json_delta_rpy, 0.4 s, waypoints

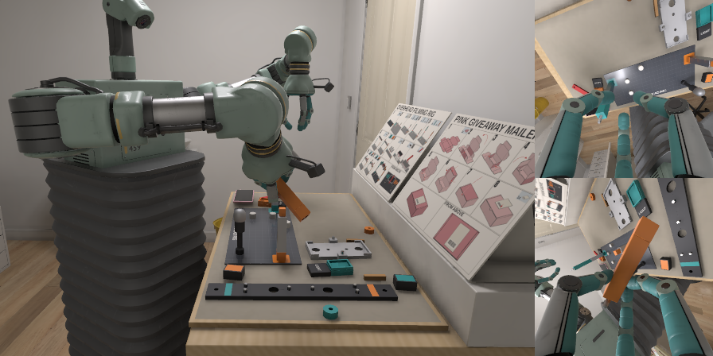R 525 -44 255, -30 68 -67, -49 -71 -50, 14, tips 0 -24 146, 7 8 142, -5 8 143. L 354 361 322, 0 0 -100, 72 -69 0, 32, tips 0 24 147, 21 -12 146, -21 -12 147. Base. Camera 904 -648 455, -53 81 -25, 84 55 1

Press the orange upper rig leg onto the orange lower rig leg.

{"right": {"position": {"x": -34.4, "y": 71.3, "z": 10.5}, "rotation": {"roll": 4.2, "pitch": 28.4, "yaw": -9.1}, "grip": 0.14, "thumb": {"thumb_x": 0.0, "thumb_y": 37.1, "thumb_z": -25.0}, "index": {"index_x": -11.0, "index_y": -26.0, "index_z": -16.0}, "middle": {"middle_x": 14.9, "middle_y": -29.9, "middle_z": -22.0}}, "left": {"position": {"x": 0.1, "y": 0.0, "z": 0.0}, "rotation": {"roll": -0.1, "pitch": 0.0, "yaw": 0.0}, "index": {"index_x": -0.1, "index_y": -0.2, "index_z": 0.0}, "middle": {"middle_x": 0.1, "middle_y": 0.0, "middle_z": 0.0}}, "base": {"forward": -0.1, "left": 0.0, "turn_left": 0.0}}
